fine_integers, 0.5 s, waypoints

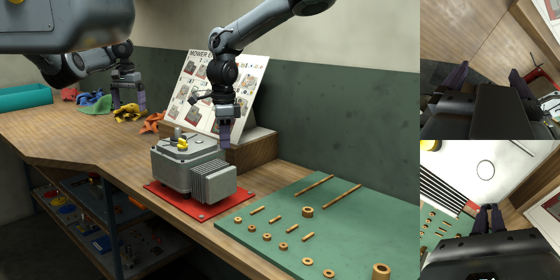R 438 -181 145, 0 -1 -100, 92 38 0, 13. L 590 230 192, 0 0 -100, 0 -100 0, 94. Base. Camera -513 -499 521, 88 34 -34, 34 -94 -4
43845,-18147,14510,17417,26043,-68,1268,59024,22959,19248,-31413,2,10,9400,0,0,0

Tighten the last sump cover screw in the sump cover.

44043,-18080,14570,13652,28205,-60,668,59015,22936,19253,-31418,10,3,9400,-6,-11,-3
